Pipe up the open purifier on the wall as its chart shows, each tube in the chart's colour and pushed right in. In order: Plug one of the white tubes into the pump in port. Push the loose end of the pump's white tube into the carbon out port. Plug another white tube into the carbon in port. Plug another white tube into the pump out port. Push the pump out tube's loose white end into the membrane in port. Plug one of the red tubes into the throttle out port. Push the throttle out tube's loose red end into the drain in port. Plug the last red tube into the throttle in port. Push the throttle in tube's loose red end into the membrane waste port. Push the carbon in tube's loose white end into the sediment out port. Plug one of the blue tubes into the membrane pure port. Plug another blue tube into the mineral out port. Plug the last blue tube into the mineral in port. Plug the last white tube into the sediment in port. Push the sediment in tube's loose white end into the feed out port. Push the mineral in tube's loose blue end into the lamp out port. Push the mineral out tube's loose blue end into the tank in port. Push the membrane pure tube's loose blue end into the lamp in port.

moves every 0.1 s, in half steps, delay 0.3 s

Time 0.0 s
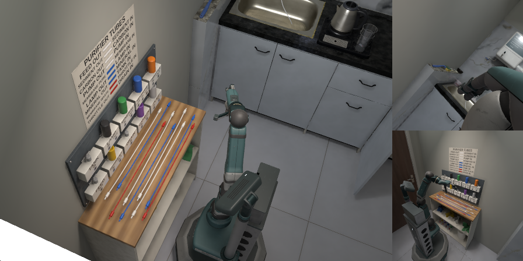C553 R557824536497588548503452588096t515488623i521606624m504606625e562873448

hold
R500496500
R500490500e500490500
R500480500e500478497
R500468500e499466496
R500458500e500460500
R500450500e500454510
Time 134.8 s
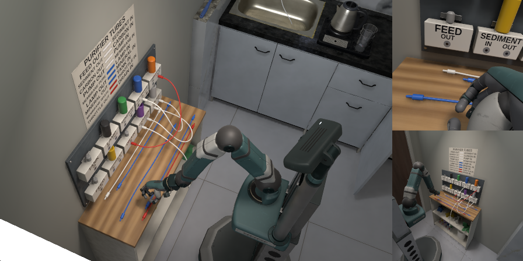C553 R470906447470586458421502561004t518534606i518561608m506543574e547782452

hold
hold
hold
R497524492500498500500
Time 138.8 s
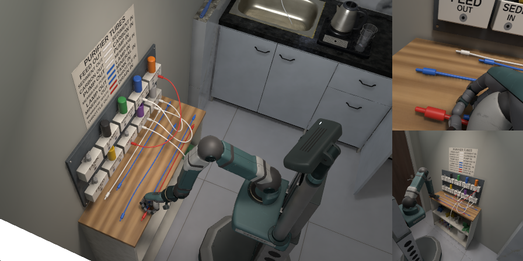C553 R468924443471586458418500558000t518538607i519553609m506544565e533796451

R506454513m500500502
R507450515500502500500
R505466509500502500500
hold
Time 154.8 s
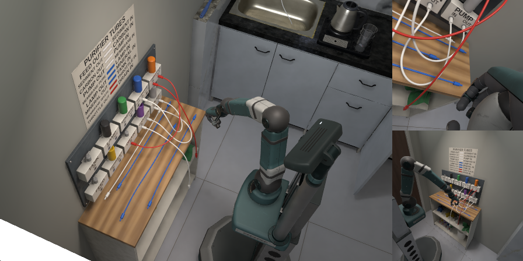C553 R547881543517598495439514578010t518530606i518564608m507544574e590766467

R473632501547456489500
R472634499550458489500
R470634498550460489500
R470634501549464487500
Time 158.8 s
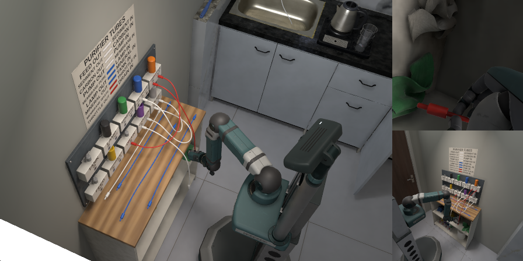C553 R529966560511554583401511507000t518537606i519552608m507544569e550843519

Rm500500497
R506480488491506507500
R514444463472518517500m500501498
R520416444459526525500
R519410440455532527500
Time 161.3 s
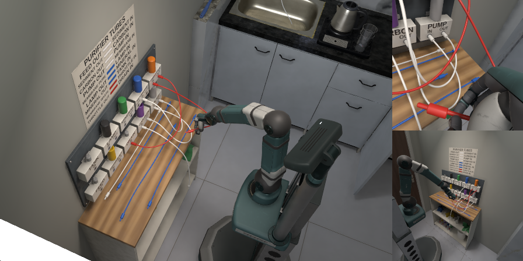C553 R522870529467591474492525597000t518537606i519552608m507545563e591765459

R418472564486532514500
R417502566488528514500
R417522566490526513500
R418532564491526512500
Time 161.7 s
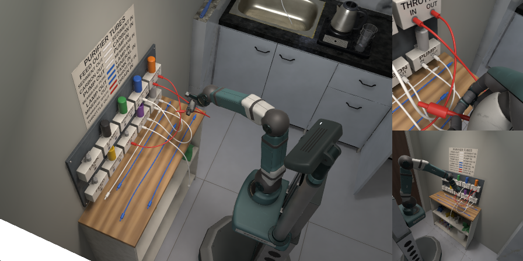C553 R509850539453584474511535593000t518537606i519552608m507545563e588766463

R425532557493520511500
R433524545496512508500
R442514533
R449508525500500503500
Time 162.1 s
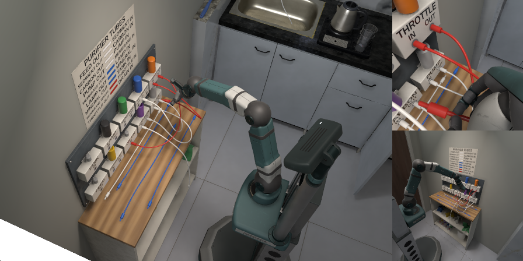C553 R491852553441578478526544586000t518537606i519552608m507545563e574772477

R462504517
R482500506
hold
hold
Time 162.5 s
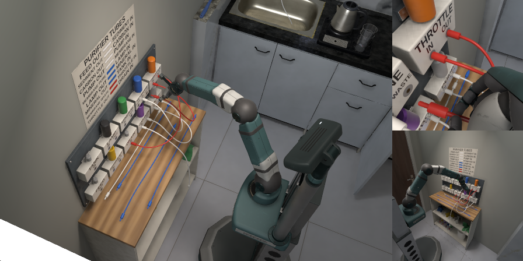C553 R478856561438575479529547583000t518537606i519552608m507545563e564780486

hold
hold
hold
R500500500
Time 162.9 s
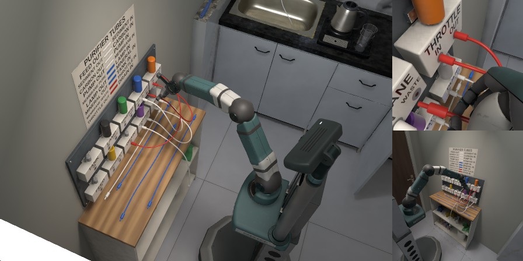C553 R475856562437575479529547583000t518537606i519552608m507545563e563781487

hold
R499502506
R500504510
R498506514
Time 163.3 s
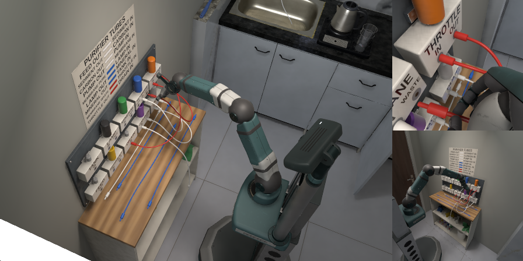C553 R475856562437575479529547583000t518537606i519552608m507545563e563781486

R498506514502498499500
R500506510
R501502504501500502500
hold
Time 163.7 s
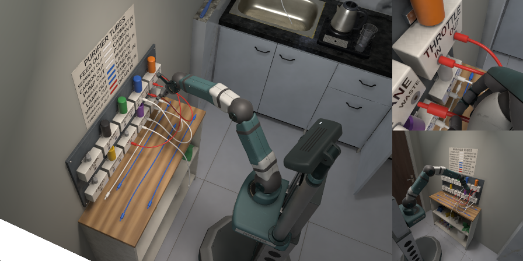C553 R475857564437575479529547583000t518537606i519552608m507545563e562782488

hold
hold
hold
hold
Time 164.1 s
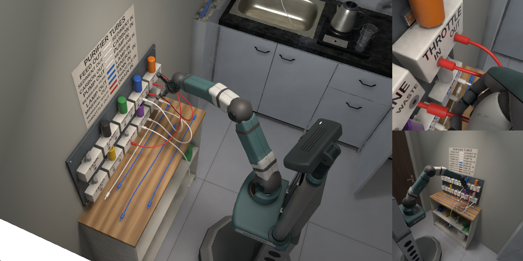C553 R475857565437575480528546584000t518537606i519552608m507545563e562783488

hold
R498500501
R496500501
R492500503
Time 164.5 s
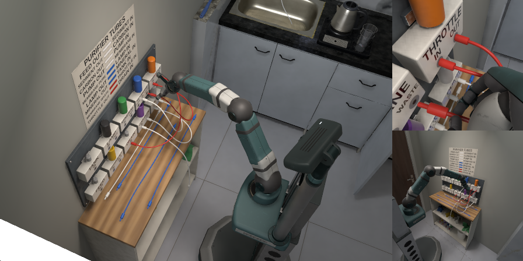C553 R475857565437575480528546584000t518537606i519552608m507545563e562783488

R491500505
R490500503
R492496496
R494492492
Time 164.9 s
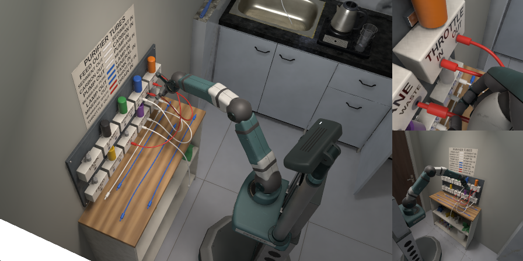C553 R474857566437575479528547584000t518537606i519552608m507545563e561784489

R493492495497500500500
R492496499
R491500502500500500500
hold
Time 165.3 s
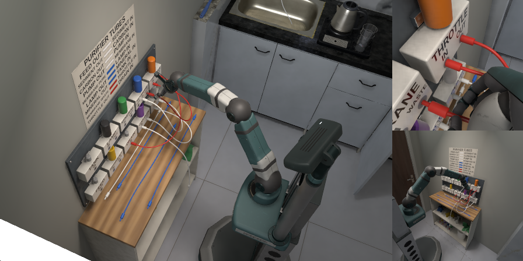C553 R472856565437575479528547584000t518537606i519552608m507545563e560784489

hold
hold
hold
hold
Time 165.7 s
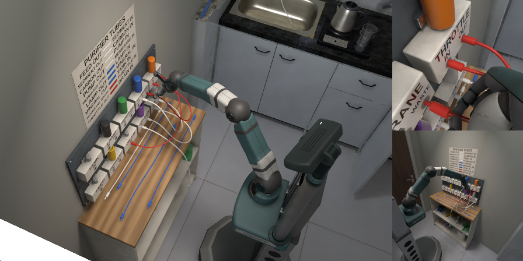C553 R471856565437575479528547583000t518537606i519552608m507545563e560785489

Rt502515492i503486491
R494502502t502516491i503485490
R491502505
R487502506
R487502506i503485489
R487502506500500500500
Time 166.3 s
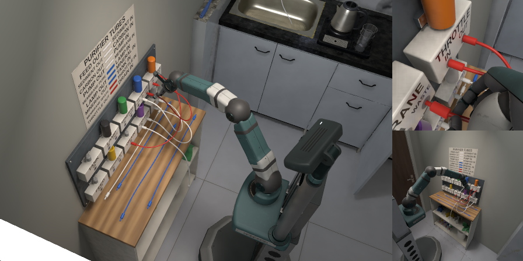C553 R471856565437575479528547583000t518537606i519552608m507545563e560785489

R484502505
R482502506
R482502506i503485490
R479502506
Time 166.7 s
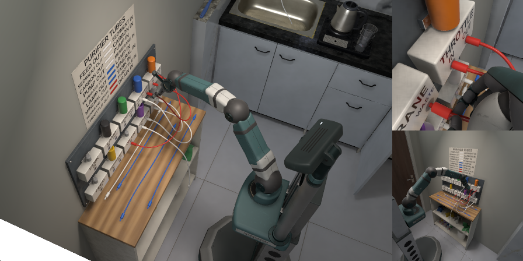C553 R470856566437574479528548583000t518537606i519552608m507545563e558786490

R481502508
R482500506500500500500
hold
hold
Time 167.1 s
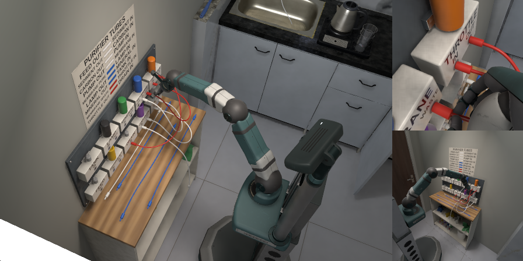C553 R468856566437574478528548583000t518537606i519553608m507545563e557787491

hold
R489502506t502515492
R497500502t502510495i502491494m500500502
R504496505500500500500t501501499i500502498m500499507
R511488507500502500500t500496501i499508500m500499506
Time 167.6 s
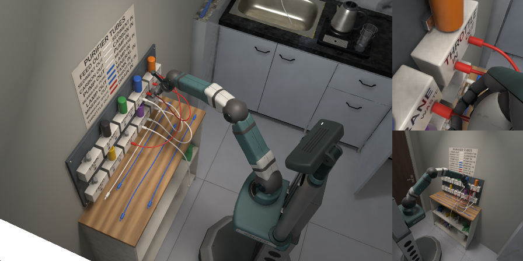C553 R468856566436574479529548583000t517537605i519553608m507545563e557788491

R519476508499502498500t500491502i498513500m499499509
R534466501499498496500t501490502i499511500
R563460476500486487500t500494500i499506500
R589458448501474479500t500499499i500501500m500500502
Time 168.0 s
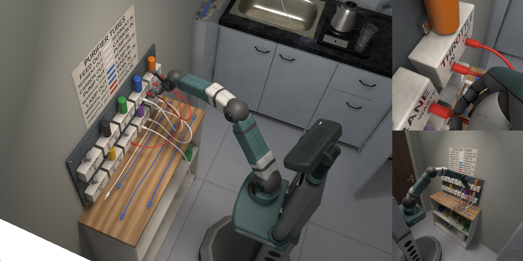C553 R470855566436574480529548583000t517535606i519557607m507544569e559786490

R599460432501466476500
R601468428500462474500i500499500
R599488425497458474500
R595510420496454472500
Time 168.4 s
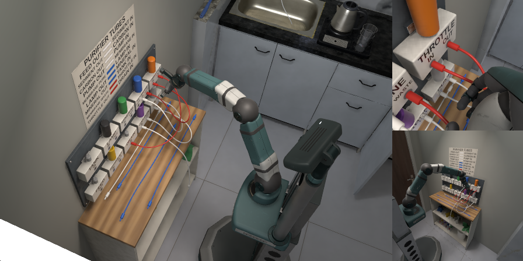C553 R485846560447580473523544586011t518529606i518566608m506543574e567779485

R587536419496450475500
R577558419496446475500
R566578422494444477500
R559586426494444479500
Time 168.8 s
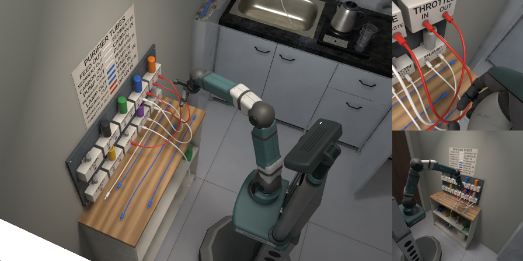C553 R507846543473588460503542591010t518529606i518565608m506543574e579770473

R554592427494444482500
R552594426495442484500
R548600432499440488500
R542606437505440493500
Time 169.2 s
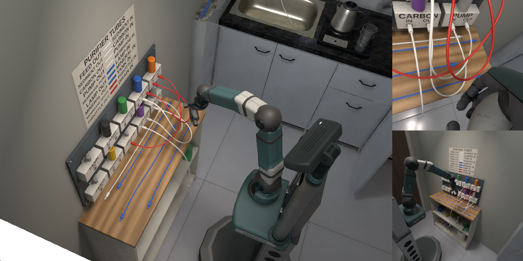C553 R522862526505588453474547585010t518529606i518565608m506543574e584767467

R532612447510440500500
R522618457517442505500
R512622467523444510500
R504624476528446513500
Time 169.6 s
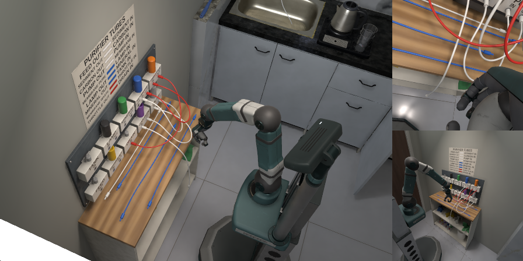C553 R533885513531587462443548567010t518529606i518565608m506543574e583767467

R495624484534450517500
R490624490539454520500
R488624491542456521500
R488624491543456519500
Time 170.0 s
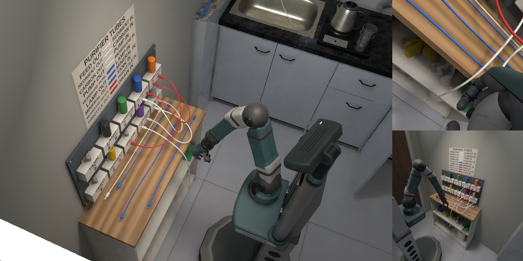C553 R536911507534594493417534545010t518529606i518565608m506543574e574772474

R487624493545458518500
R487626493546460517500
R488628491549462517500
R488628491551464516500
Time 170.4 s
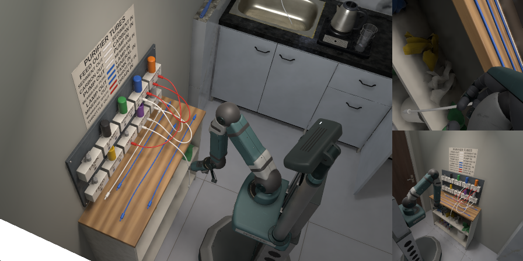C553 R533938507517594531403511521010t518529606i518565608m506543574e551792490

R488628494551468513500
R486628496549470510500
R485614497541478506500
R483600501531482504500
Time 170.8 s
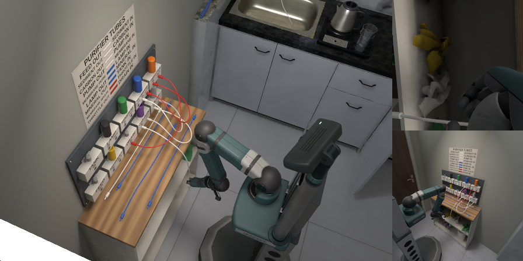C553 R530964507495577564400498495010t518529606i518565608m506543574e532835500

R480592503526486500500
R479584506520488500500
R487552503512494499500
hold
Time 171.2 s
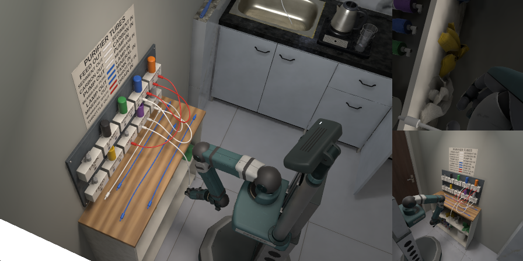C553 R526987508481556581402498478010t518529606i518565608m506543574e532872497

hold
hold
R494510525504504502500t500504500i500496500
R491518550510508503500t500502499i500497499m500500499
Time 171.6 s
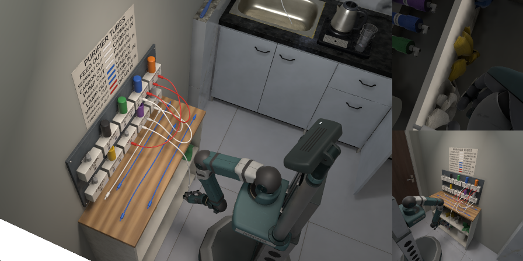C553 R524995509477550584403500474010t518529606i518565608m506543574e535884493

R492516555510508503500t500503500i500497500m500501500
R493510546506508501500t500503499i500497499m500500499
R494502541503506500500t500501501i500499501m500500501
R494498535500506500500t501503499i501496499m500500499
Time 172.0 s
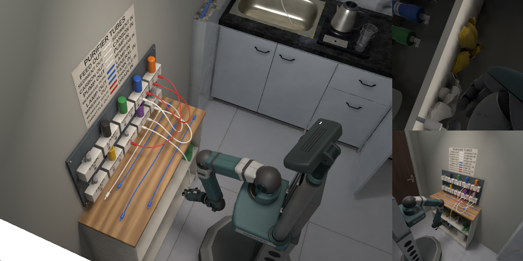C553 R522998516480546587403500477007t518532606i518563607m506543574e537886495

R498498520500504500500t500499500i500500501m500500501
R499500506t500499500
hold
R500500500t500503501i501495500
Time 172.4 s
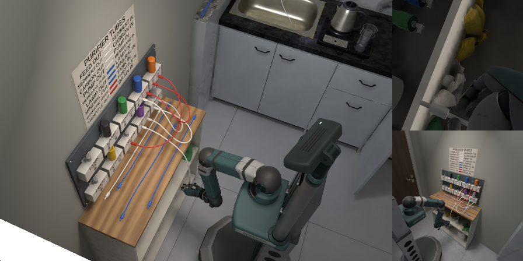C553 R521998524484544588402500482003t518534606i518560607m506543573e540886499

Rt500504501
Ri501494499
Rt500503500i500495500
Ri500495500
Ri500495500
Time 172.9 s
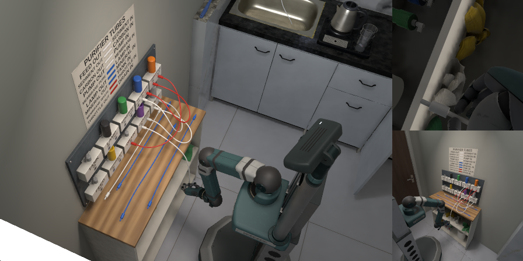C553 R521998524484544588402500482001t518535606i519558608m506543574e540886499

Rt500503499i501495498
Rt500505499i501494498
Rt500503498i501497498
Rt501508495i502492495m500500498
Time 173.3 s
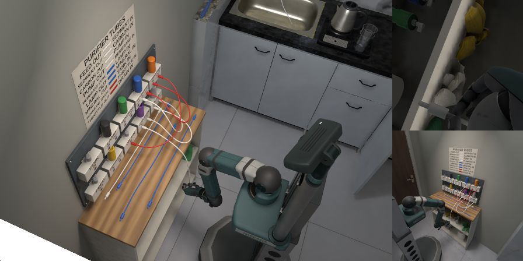C553 R521998524484544588402500482000t518536607i519553609m506543574e540886499

Rt501513492i502488492m500500497
Rt501515491i501487491
Rm500500497
Ri501487491m500500497
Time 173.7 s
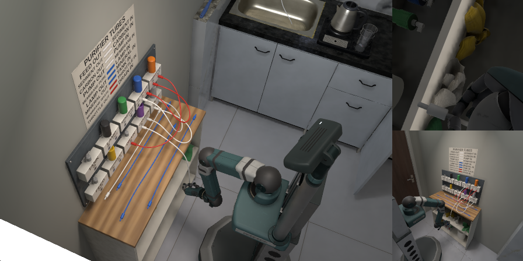C553 R521998524484544588402500482000t518537607i521552609m506543574e540886499

Rm500500497
Rm500500497
Rm500500497
R502494496496502501500m500500497
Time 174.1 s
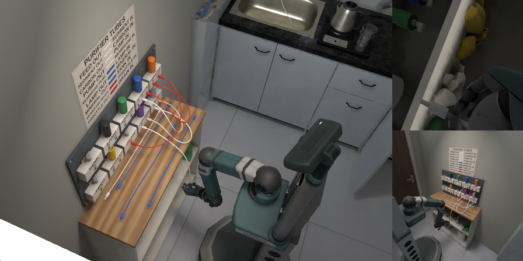C553 R521998524484544588402500482000t518537607i520552608m506543570e540886499

R510462474478506507500m500500497
R517426451457512513500m500500497
R515408442446518515500m500501498
R511404446443520514500m500501498
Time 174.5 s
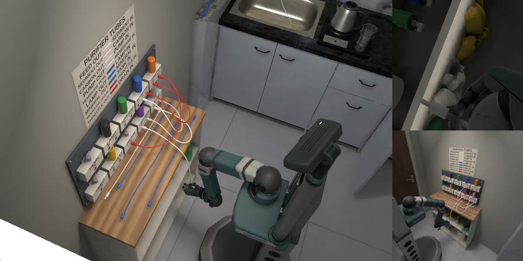C553 R521998523484545588402499483000t518537607i519552608m506544566e540885499

R504402453442524510500
R499402460442526505500m500501499
R494400464443530502500
R493402465444532500500
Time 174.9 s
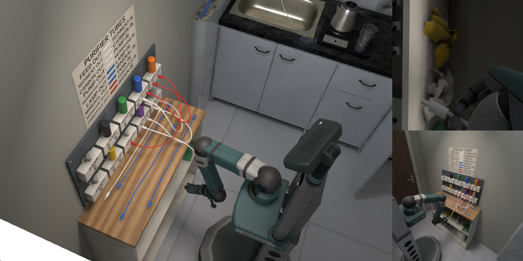C553 R525981511488572568401486497000t518537607i519552608m506544563e532863501

R493402465446536496500
R493402465448538495500
R491400466449540494500
R490400465453542491500
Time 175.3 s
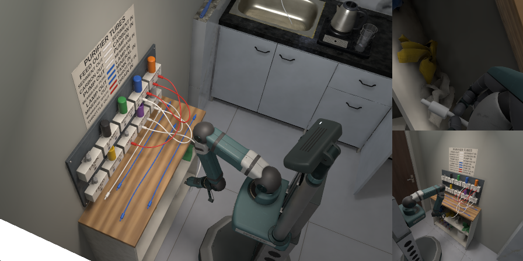C553 R524961502497594534404488524000t518537607i519552608m506545562e531830497

R484400464454544490500
R479402463457548491500
R469404463461552495500
R457406465464554500500
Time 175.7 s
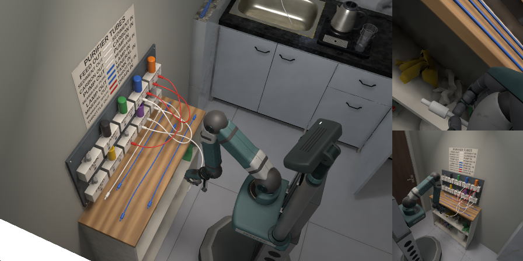C553 R523940493506600497415506552000t518537607i519552608m506545562e541798486

R447412468468554502500
R438418467472554507500
R430426469473556511500
R424432471474558515500
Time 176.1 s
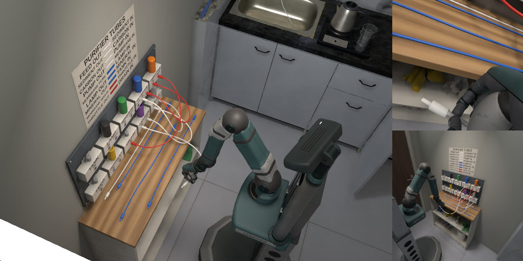C553 R517920484502594466439528575000t518537607i519552608m506545562e557778471

R417440476474556518500
R412448482475556520500
R405466496475554517500
R401486509476552514500
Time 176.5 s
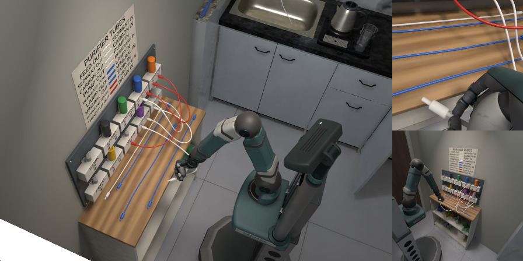C553 R502903478478585452471541586000t518537607i519552608m506545562e566772462

R400508525477546510500
R403522538483540508500
R408532544485536507500
R412534546487532506500
